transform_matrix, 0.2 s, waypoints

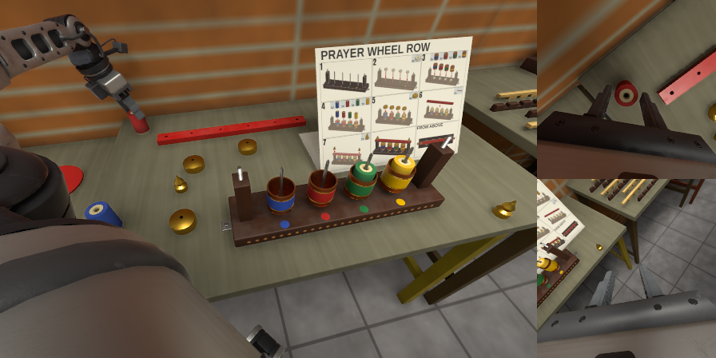R 413 -339 1017, 70 10 -71, 15 -99 0, 43. L 330 713 826, 26 1 -97, 2 -100 0, 49. Base. Head 38 47. Camera 103 50 1170, 54 43 -73, 62 -78 0
right matrix: 0.699 0.148 0.700 0.413 0.104 -0.989 0.105 -0.339 0.708 0.000 -0.706 1.017; gripper: 0.043
left matrix: 0.965 0.016 0.260 0.330 0.015 -1.000 0.007 0.713 0.260 -0.002 -0.966 0.826; gripper: 0.049
base: 0.000 0.000 0.000
head: 0.668 0.812

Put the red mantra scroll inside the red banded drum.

left matrix: 0.965 0.016 0.260 0.330 0.015 -1.000 0.008 0.713 0.260 -0.003 -0.965 0.826; gripper: 0.047
